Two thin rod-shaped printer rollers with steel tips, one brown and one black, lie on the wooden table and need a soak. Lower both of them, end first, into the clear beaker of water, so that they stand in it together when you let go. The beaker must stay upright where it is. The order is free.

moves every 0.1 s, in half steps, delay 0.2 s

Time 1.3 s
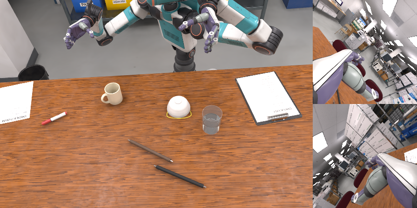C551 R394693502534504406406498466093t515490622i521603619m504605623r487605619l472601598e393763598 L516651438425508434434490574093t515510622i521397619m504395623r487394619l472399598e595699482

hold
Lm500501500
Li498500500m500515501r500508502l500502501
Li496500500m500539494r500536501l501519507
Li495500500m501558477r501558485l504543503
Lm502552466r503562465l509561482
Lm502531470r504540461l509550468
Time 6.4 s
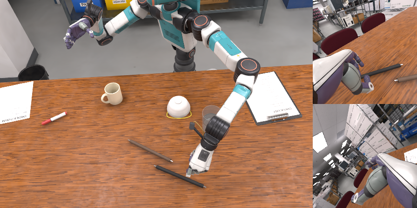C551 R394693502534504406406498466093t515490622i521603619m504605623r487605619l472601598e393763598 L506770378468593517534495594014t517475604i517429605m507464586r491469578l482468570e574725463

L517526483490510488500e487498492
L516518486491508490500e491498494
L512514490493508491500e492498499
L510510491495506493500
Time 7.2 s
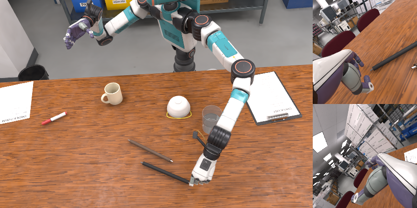C551 R394694502534504406406498466093t515490622i521603619m504605623r487605619l472601598e393763598 L512779372483598509545500589014t517475604i517429605m507464586r491469578l482468570e569724461

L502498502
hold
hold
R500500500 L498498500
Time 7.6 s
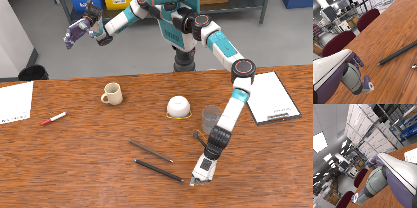C551 R394694502534504406406498466093t515490622i521603619m504605623r487605619l472601598e393763598 L512779372483598509545500589014t517475604i517429605m507464586r491469578l482468570e569724461

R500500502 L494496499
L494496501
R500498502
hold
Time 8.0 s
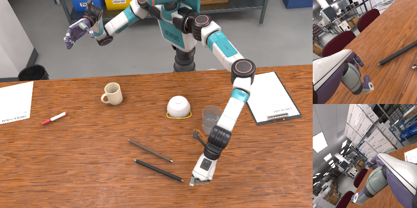C551 R394694502534504406406498466093t515490622i521603619m504605623r487605619l472601598e393763598 L512779372483598509545500589014t517475604i517429605m507464586r491469578l482468570e569724461

hold
L493498505498500498500
L480496509497500493500
R500498500 L463494516494500489500
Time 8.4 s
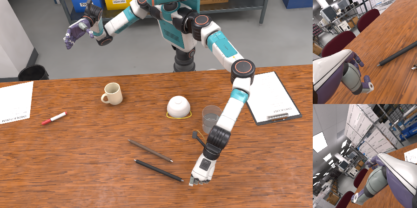C551 R394694502534504406406498466093t515490622i521603619m504605623r487605619l472601598e392763598 L511779372483598509545500589014t517475604i517429605m507464586r491469578l482468570e569724461

L444494523492500485500
R500500498 L428488529489500478500
L418484533486500471500e460482485
L416482533484500471500
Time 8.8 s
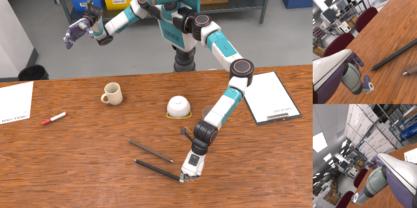C551 R394693502534504406406498466093t515490622i521603619m504605623r487605619l472601598e393763598 L501778376493600504545500589014t517475604i517429605m507464586r491469578l482468570e567723460

L418480533484500471500
L420480533485500469500
L415482535485500469500
L413486536485500469500
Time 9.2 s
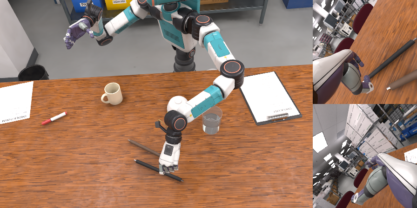C551 R394693502534504406406498466093t515490622i521603619m504605623r487605619l472601598e392763598 L484774383515599492545500589014t517475604i517429605m507464586r491469578l482468570e557720457

L415492535484500471500e404484492
L428510529488500476500
L448526522491500480500
R502498498 L474532512494502487500
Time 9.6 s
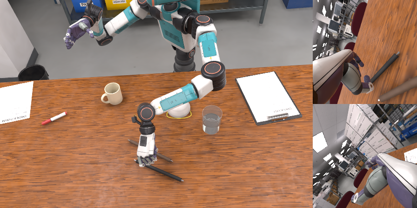C551 R394694502534504406406498466093t515490622i521603619m504605623r487605619l472601598e392763598 L466772390537591481545500589014t517475604i517429605m507464586r491469578l482468570e537717454

L491522505495502493500
L500512502
hold
hold
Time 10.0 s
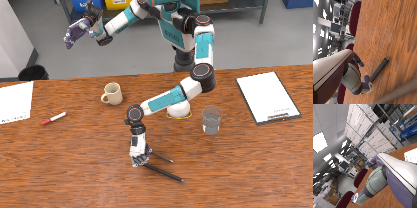C551 R394693502534504406406498466093t515490622i521603619m504605623r487605619l472601598e392763598 L461778392544587477546500589014t517475604i517429605m507464586r491469578l482468570e527719454

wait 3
L504500501
hold
hold
L502498500
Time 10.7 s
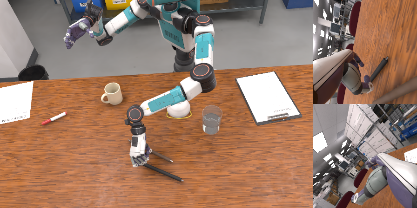C551 R394694502534504406406498466093t515490622i521603619m504605623r487605619l472601598e392763598 L461778392544587477546500589014t517475604i517429605m507464586r491469578l482468570e527719454

hold
hold
L502502498
L505508497
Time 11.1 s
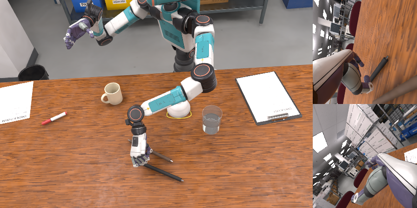C551 R394693502534504406406498466093t515490622i521603619m504605623r487605619l472601598e392763598 L461778392544587477546500589014t517475604i517429605m507464586r491469578l482468570e527719454

L509520495
L511532496500498500500
L509538495
L505538497
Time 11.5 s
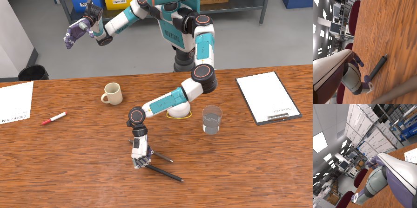C551 R394693502534504406406498466093t515490622i521603619m504605623r487605619l472601598e392763598 L463781391544587477546500589014t517475604i517429605m507464586r491469578l482468570e528720454

L502534500
L500524500
L500518500
L502512500e500500502
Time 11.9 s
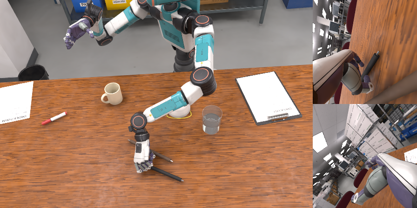C551 R394694502534504406406498466093t515490622i521603619m504605623r487605619l472601598e392763598 L463789390545587478545500589014t517475604i517429605m507464586r491469578l482468570e527724454

R502498502 L502506502e496498499
Le500498500
L498504502502500500500
Li500500501
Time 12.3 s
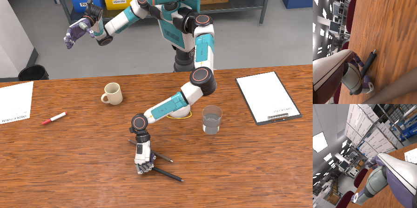C551 R394693502534504406406498466093t515490622i521603619m504605623r487605619l472601598e393763598 L464791390544587477545501589014t517475604i517429605m507464586r491469578l482468570e527725454

Lt500499500
L500502502
R500500500 L500500502t500496499i501503499m500501499r500500498l501500499
Lt500493498i501507498m500502496r500501496l501501496
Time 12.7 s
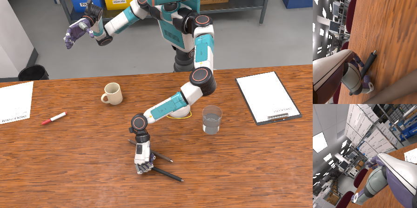C551 R394693502534504406406498466093t515490622i521603619m504605623r487605619l472601598e392763598 L463791390544587478545500589013t517475604i517430605m507464586r491469578l482468570e526725454

L502500500t501490497i502510496r500501496
R502498500 Lt501491497i502509496m500502496r500501496l502501496
Lt501492498i501507498m500502496r500501496l502500496
Lt500494498i500506498m500501496r500501496l502500496
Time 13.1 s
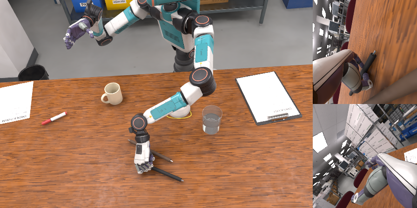C551 R394694502534504406406498466093t515490622i521603619m504605623r487605619l472601598e392763598 L463791390544587478545500589001t518467602i519437602m507465583r491470575l482469567e526725454

Lt500493498i501506499m500501496r500501496l501501496
Lt500492497i501507498m500501496r500501496l500501496
Lt500490496i501508497m500501496r500501496l500501496
Li501509496m500501496r500501496
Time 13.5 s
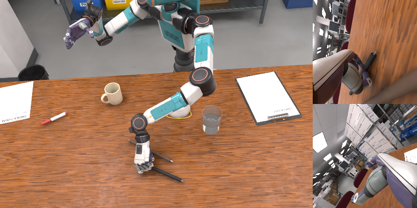C551 R394693502534504406406498466093t515490622i521603619m504605623r487605619l472601598e392763597 L463791390544587478545500589000t519465603i519439603m507467578r492471571l484470561e526725454

Lt500490495m500501496r500501496l500499498
Lm500500496r500500496
L502494500502500502500
L502488498503500507500
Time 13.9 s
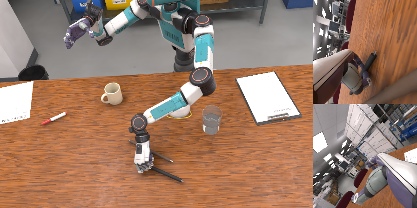C551 R394693502534504406406498466093t515490622i521603619m504605623r487605619l472601598e392763597 L463791390544587478545500589000t518465604i519439603m507468573r492472567l483469558e526724454

L502480498504500511500m500500498r500499497
L502474500508500515500
R500500500 L503468496511500520500
R502500500 L508460491512496526500
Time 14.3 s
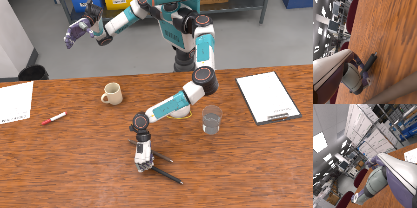C551 R394693503534504406406498466093t515490622i521603619m504605623r487605619l472601598e392763598 L463788390539590481545500589000t518465604i519439603m507468571r492471565l483469557e529724454

R502498500 L508452489513494531500
L510452487515494531500
L513454484515492531500
L513456482513490533500
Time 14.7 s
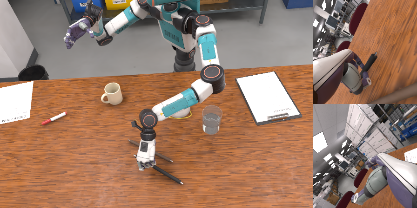C551 R394693502534504406406498466093t515490622i521603619m504605623r487605619l472601598e392763598 L464779389520598491542500591000t518464604i519439603m507468570r492471564l483469557e537722454

L515458482513490533500e534492503
R500500502 L519460481513490533500e532490503
L524460480511490532500
L528462478511488532500
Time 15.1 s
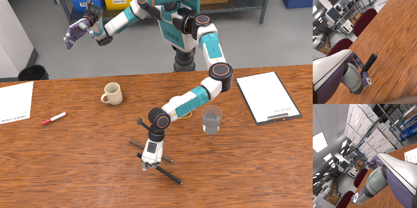C551 R394694502534504406406498466093t515490622i521603619m504605623r487605619l472601598e392763598 L467769384493600503534500594000t518464604i519439603m507468570r492471564l483469557e546719454

L530466480511488534500
L531468481511490534500
L535468481511490532500
L535470481509488532500
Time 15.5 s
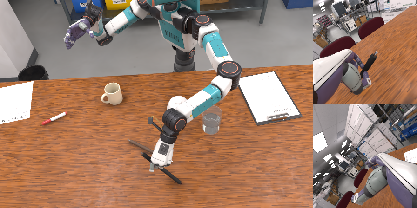C551 R394694502534504406406498466093t515490622i521603619m504605623r487605619l472601598e392763598 L471762381470595508527500596000t518464604i519439603m507468570r492471564l483469557e553720456

L537464484509486532500
L541458486511484532500
L546446491511482530500
L549436498512482528500
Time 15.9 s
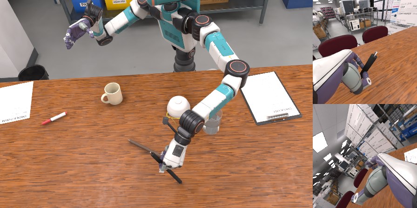C551 R394694502534504406406498466093t515490622i521603619m504605623r487605619l472601598e392763598 L480753376444582511516498599000t518464604i519439603m507468570r492471564l483469557e563721459

L551426512513480522500
L551420524514478516500
L548418538513476510500
L547422550513478504500
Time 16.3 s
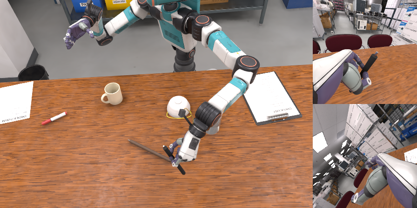C551 R394694502534504406406498466093t515490622i521603619m504605623r487605619l472601598e392763598 L489739378430571509503491600000t518464604i519439603m507468570r492471564l483469557e571720462

L545428560512480498500
L546434568511482496500
L546446576509482493500
L547456583510482491500
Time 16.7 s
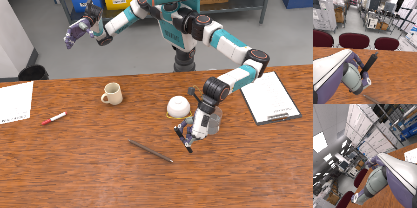C551 R394694502534504406406498466093t515490622i521603619m504605623r487605619l472601598e392763598 L499723389427568503487482597000t518464604i519439603m507468570r492471564l483469557e582717468

L549464585509484493500
L551474587507486493500t501490494i501508497
L551488585505486495500
L549498583503486494500e540518539
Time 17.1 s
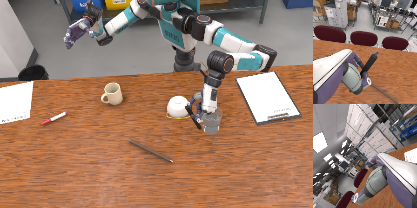C551 R394694502534504406406498466093t515490622i521603619m504605623r487605619l472601598e392763598 L510714407430571497472477593000t518464604i519439603m507468570r492471564l483469557e591717475

L541508570503488496500e535520536
L530516553500490498500e529518533
L520514538500494498500
L513512522500498498500
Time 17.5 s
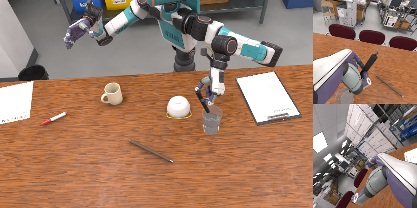C551 R394693502534504406406498466093t515490622i521603619m504605623r487605619l472601598e392763598 L520714424433573489460477589000t517464604i518439604m507468570r492471564l483469557e602721486

L507508509
hold
L500498502
hold
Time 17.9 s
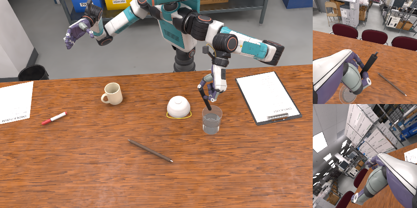C551 R394694502534504406406498466093t515490622i521603619m504605623r487605619l472601598e393763598 L522716427433573488459477588000t517464604i518439604m507468570r492471564l483469557e604723489

hold
hold
R500498500
R498498502
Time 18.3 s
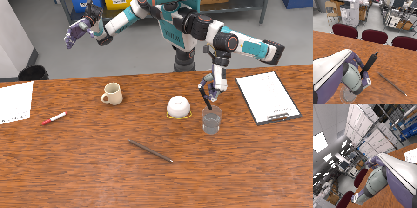C551 R394693502534504406406498466093t515490622i521603619m504605623r487605619l472601598e393763598 L523716428433574488459477588000t517464604i518439604m507468570r492471564l483469557e604722489

L498498500
R500500502
hold
hold
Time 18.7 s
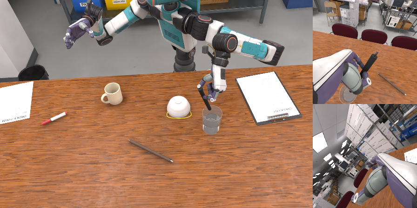C551 R394693502534504406406498466093t515490622i521603619m504605623r487605619l472601598e392763598 L522716427433574488460477589000t517464604i518439604m507468570r492471564l483469557e604722488

R502498500 L503504505500498500500
L505510507502498500500
L507522505506498501500
L508532501508498503500
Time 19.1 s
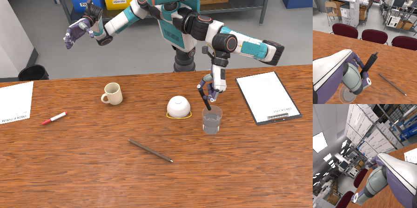C551 R394693502534504406406498466093t515490622i521603619m504605623r487605619l472601598e392763598 L522717428433574488459477588000t517464604i518439604m507468570r492471564l483469557e604722489

L510546502i501508496
L512556504502500500500
L513560504
R500500500 L513562504e519516533
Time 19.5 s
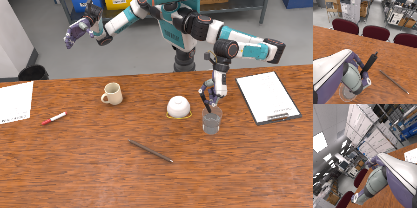C551 R394693502534504406406498466093t515490622i521603619m504605623r487605619l472601598e392763598 L524727428432573490458473587000t517464604i518439604m507468570r492471564l483469557e608724495

L513562504e517516533
L512560504e515510531
L509554506e512506526
L510544504e511508522
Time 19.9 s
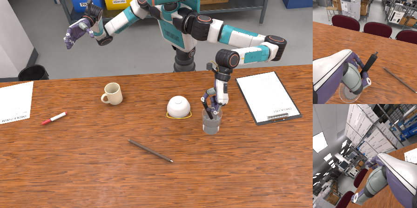C551 R394694502534504406406498466093t515490622i521603619m504605623r487605619l472601598e392763598 L527740429432573490458473587000t517464604i518439604m507468570r492471564l483469557e611727501

L508536501
L506528503
L506522503
L504518503
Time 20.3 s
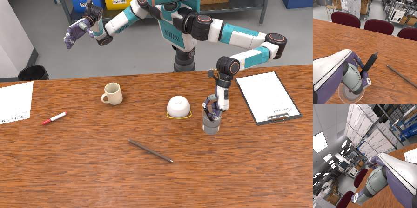C551 R394694502534504406406498466093t515490622i521603619m504605623r487605619l472601598e392763598 L528750430432573490458473587000t517464604i518439604m507468570r492471564l483469557e613728506

L502512500
L502508500
L502508500
L502506500
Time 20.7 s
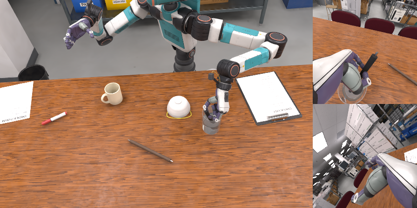C551 R394694502534504406406498466093t515490622i521603619m504605623r487605619l472601598e392763598 L529753430433573490458473587000t517464604i518439604m507468570r492471564l483469557e614728508

L502504502
L502500502
R502498502
hold
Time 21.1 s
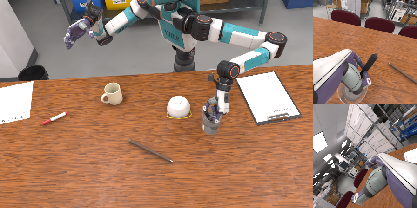C551 R394694502534504406406498466093t515490622i521603619m504605623r487605619l472601598e393763598 L529755430432573491459473587000t517464604i518439604m507468570r492471564l483469557e614728508

hold
hold
L502498500
L504498501
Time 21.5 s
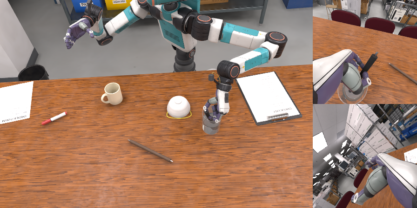C551 R394694502534504406406498466093t515490622i521603619m504605623r487605619l472601598e393763598 L529755430432573490458473587000t517464604i518439604m507468570r492471564l483469557e614728508

hold
L500500502
hold
hold
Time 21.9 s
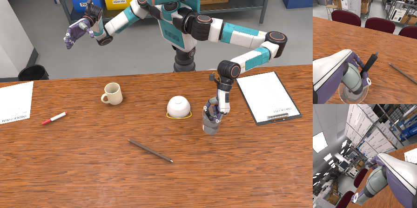C551 R394693502534504406406498466093t515490622i521603619m504605623r487605619l472601598e392763598 L530754430433573490458473587000t517464604i518439604m507468570r492471564l483469557e614728508

Lt501495497i501504498r500500499
L502498500t499500500i500501500r500500501l499500500
Lt500501500i500499500r499500500l499500500
Lt500501500r500500499l501500500
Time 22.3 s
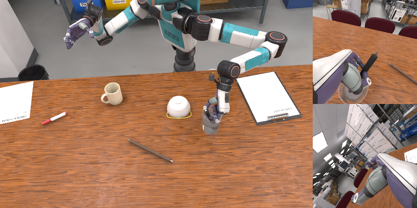C551 R394694502534504406406498466093t515490622i521603619m504605623r487605619l472601598e392763598 L529755430433573490458473587000t517465604i518439604m507468570r492471564l483469557e614728508

Lt500501500i500499500r500500499l501500500
Lt500502500i500499500
Lt500505501i499495500m500500501r500500501l500500501
Lt500509500i499491501m500499508r500500505l500501505
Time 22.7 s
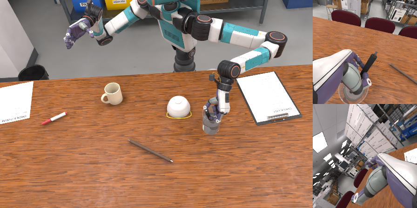C551 R394694502534504406406498466093t515490622i521603619m504605623r487605619l472601598e392763598 L530754430433573490458473587000t517466604i518437605m507468570r492471564l483469556e614728508

Lt500510500i499490501m500498509r499499510l500500509
Lt499509500i499492500m500498509l500499510
Lm499497509r499499506
Lm499498508r500499503l500499504
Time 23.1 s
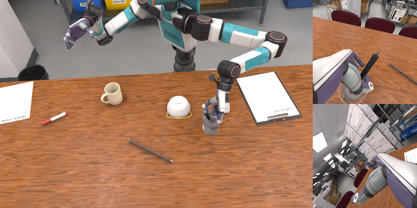C551 R394694502534504406406498466093t515490622i521603619m504605623r487605619l472601598e392763598 L530754430433573490458473587013t517476605i517428606m507467577r492471571l482469562e614728508

Lr500499503
Lm500499503r500499502l500499502
Ll500499502
Ll500499502
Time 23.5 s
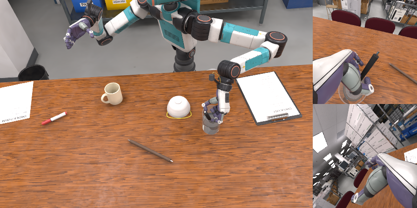C551 R394694502534504406406498466093t515490622i521603619m504605623r487605619l472601598e392763598 L530754430433573490458473587020t516479605i517425605m506465586r491469577l482468568e614728508

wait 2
L508490501t501497499i501503500l500500502
L518478503t500499500i500501500
L528460505t500496499i500505499m500500498r500500498l501501500
L534442505t500498499i500502500m500499500r500500499l500500501e506506515
